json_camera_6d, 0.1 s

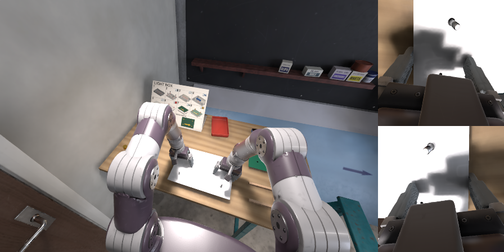R 186 259 794, -17 67 72, 94 34 -10, 94. L -33 208 847, 16 74 65, 94 9 -34, 94. Base. Camera 790, 0 -72 -70
{"right": {"position": [0.186, 0.259, 0.794], "rotation": [0.312, -0.660, 0.683, 0.935, 0.339, -0.099], "gripper": 0.094}, "left": {"position": [-0.033, 0.208, 0.847], "rotation": [0.309, -0.663, 0.682, 0.937, 0.090, -0.337], "gripper": 0.094}, "base": [0.000, 0.000, 0.000]}

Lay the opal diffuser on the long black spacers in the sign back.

{"right": {"position": [0.188, 0.260, 0.794], "rotation": [0.310, -0.659, 0.685, 0.931, 0.356, -0.078], "gripper": 0.094}, "left": {"position": [-0.036, 0.209, 0.847], "rotation": [0.305, -0.663, 0.684, 0.934, 0.068, -0.350], "gripper": 0.094}, "base": [0.000, 0.000, 0.000]}
